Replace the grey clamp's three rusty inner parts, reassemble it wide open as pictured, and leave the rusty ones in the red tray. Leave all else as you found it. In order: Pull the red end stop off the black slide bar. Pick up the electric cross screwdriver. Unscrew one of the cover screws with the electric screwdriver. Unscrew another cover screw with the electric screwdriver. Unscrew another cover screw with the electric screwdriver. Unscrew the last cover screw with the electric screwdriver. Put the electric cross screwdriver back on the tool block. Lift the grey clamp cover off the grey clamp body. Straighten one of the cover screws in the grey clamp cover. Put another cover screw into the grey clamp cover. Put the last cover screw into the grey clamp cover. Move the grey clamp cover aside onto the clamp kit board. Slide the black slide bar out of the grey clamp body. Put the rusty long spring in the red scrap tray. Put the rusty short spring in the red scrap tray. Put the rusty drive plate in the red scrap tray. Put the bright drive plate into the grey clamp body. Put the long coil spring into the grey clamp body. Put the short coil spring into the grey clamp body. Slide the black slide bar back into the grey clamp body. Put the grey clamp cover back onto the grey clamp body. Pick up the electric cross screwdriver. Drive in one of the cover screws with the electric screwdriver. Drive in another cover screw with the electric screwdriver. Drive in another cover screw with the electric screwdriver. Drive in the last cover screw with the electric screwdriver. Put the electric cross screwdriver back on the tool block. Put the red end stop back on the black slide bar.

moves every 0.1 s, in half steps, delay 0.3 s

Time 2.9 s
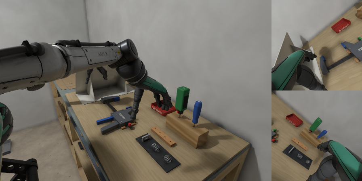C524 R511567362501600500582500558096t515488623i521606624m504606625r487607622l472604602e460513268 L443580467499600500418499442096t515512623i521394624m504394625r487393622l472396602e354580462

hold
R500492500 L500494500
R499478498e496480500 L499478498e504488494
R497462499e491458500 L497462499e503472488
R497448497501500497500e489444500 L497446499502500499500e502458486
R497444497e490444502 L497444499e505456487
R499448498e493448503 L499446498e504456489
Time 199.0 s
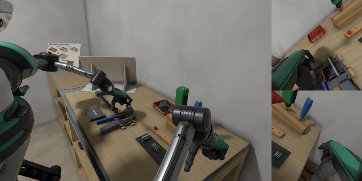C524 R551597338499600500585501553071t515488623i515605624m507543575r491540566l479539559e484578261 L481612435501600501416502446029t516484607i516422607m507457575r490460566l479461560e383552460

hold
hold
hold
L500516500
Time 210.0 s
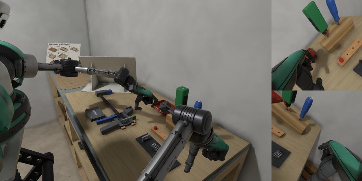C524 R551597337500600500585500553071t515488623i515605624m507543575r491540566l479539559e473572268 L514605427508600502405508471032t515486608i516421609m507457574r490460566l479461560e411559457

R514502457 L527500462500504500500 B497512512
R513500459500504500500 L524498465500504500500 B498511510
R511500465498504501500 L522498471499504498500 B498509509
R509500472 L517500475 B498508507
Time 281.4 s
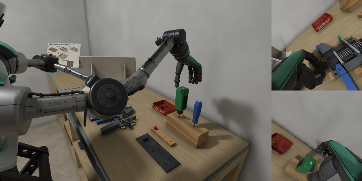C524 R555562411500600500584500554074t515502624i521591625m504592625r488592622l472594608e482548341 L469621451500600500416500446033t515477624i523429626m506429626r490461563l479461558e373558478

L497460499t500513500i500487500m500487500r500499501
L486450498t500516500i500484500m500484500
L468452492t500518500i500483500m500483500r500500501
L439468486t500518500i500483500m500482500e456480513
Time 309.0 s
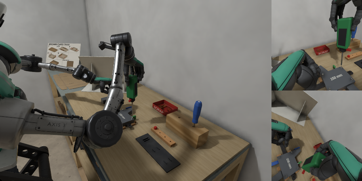C524 R496567424499600498543502590036t515521624i521571625m504571625r487570621l473566609e478569338 L470596447544583467416526452000t521456581i517452624m506457574r490460566l478462559e348559480

L495524513529526507500
L495524513529526507500
L494524511527526506500
L492526512527524506500
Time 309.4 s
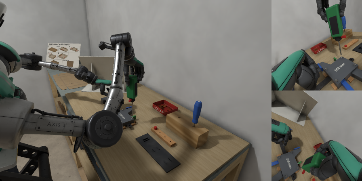C524 R496567424499600498543502590036t515520624i520571625m504571625r487571621l473566609e477569337 L469602450536590477408530474000t521456581i517452624m506457574r490460566l478462559e348557480

Rt502538486i500478493 L493524510527522506500
L495524509524520505500
L496524506517516503500
L497526503510510502500
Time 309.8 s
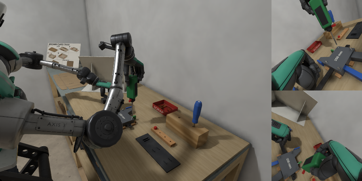C524 R496567424499600498543502590036t515520624i520571625m504571625r487571621l473566609e477569337 L467607453529595490404529497000t521456581i517452624m506457574r490460566l478462559e349555481

L497528503
L498530501
L497520499
hold
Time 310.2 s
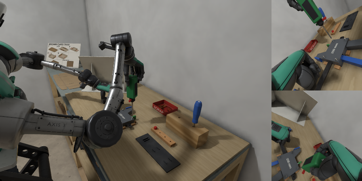C524 R496567424499600498543502590036t515520624i520571625m504571625r487571621l473566609e477569337 L467613455526597498404526510000t521456581i517452624m506457574r490460566l478462559e351555481

hold
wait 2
R500498500
L500500500e504492500
R500500500e497490493 L500502500e505486498
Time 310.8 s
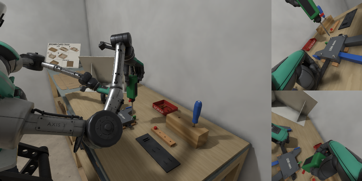C524 R496567424499600498543502590036t515520624i520571625m504571625r487571621l473566609e477569337 L466616455526596498404526510000t521456581i517452624m506457574r490460566l478462559e351556481

Re494484487 Le505484496
Re490482487 Le506482493
Re487480486 Le506478493
R497498499e487478486 Le507476490
Re487476486 L500500500e507478490
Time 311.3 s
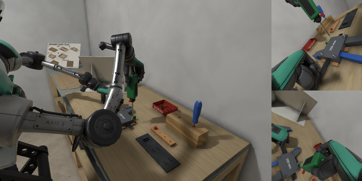C524 R496567425499600498543502590036t515520624i520571625m504571625r487571621l473566609e477567336 L467617455526596498404526510000t521456581i517452624m506457574r490460566l478462559e352554480

R499498498e490478487 L499500498e505480491
Re491482491 Le504484494
R500496500e495488494 L499498498e502488495
Re497494497
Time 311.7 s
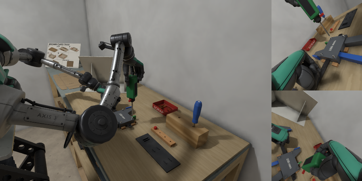C524 R496567424499600498543502590036t515520624i520571625m504571625r487571621l473566609e474563334 L466616455526597497404526510000t521456581i517452624m506457574r490460566l478462559e353549479

hold
hold
L500498500
hold
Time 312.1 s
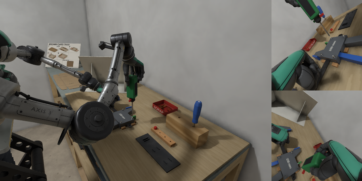C524 R496566424500600498543502590036t515520624i520571625m504571625r487571621l473566609e473560332 L466616454526596498404526510000t521456581i517452624m506457574r490460566l478462559e354546478

hold
L498502501
L498510501
L500516500
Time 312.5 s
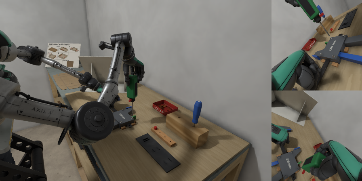C524 R496567424499600498543502590036t515520624i520571625m504571625r487571621l473566609e473560332 L466616455526597498404526510000t521456581i517452624m506457574r490460566l478462559e354547478

L501516497
L499512498
hold
R500498500
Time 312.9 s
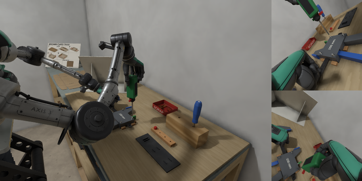C524 R496566424499600498543502590036t515520624i520571625m504571625r487571621l473566609e473560332 L466619455526597498404526510000t521456581i517452624m506457574r490460566l478462559e354548477

Li500499500
hold
R502500499
R501506497501498502500 Li499497501
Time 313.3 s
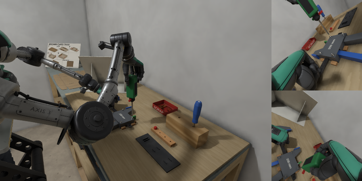C524 R496566424500600498543502590036t515520624i520571625m504571625r487571621l473566609e473560332 L467619455527596498404527510000t521456581i517453624m506457574r490460566l478462559e354548477

R501510497 Li499496501
R500510500
R501510502
R501512502 Li500501500
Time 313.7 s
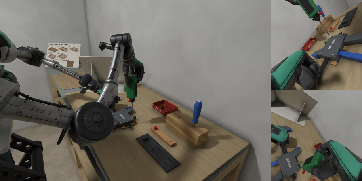C524 R496567424499600498542502591036t515520624i520571625m504571625r487571621l473566609e473561332 L467619455527596498404527510000t521456581i517452624m506457574r490460566l478462559e354548477

R502514499 Li499495502
R502522499 Li500501500
R502524499 Li500499500
R501524502
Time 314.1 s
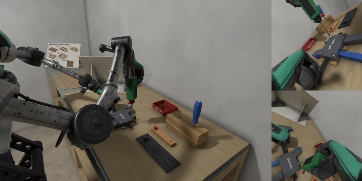C524 R496569424499600499542502591036t515520624i520571625m504571625r487571621l473566609e472562331 L466619455527596498404527510000t521456581i517451624m506457574r490460566l478462559e354548477

R501522502t502539485i500477493m501488497 Li500499500
R501522497t504540485m501488496 Li500497501
R502522495 Li500498500
R506522493 Li501505498
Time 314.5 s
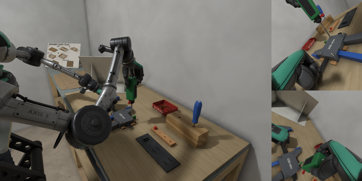C524 R495570424500600499542501591035t515520624i520571625m504571625r487571621l473566609e472562331 L466619455527596498404527510000t521456581i517451625m506457574r490460566l478462559e354548477

R509522496 Li501507498
R511522500 Li501508497
R508520503 Li501503499
R504520505 Li501506498
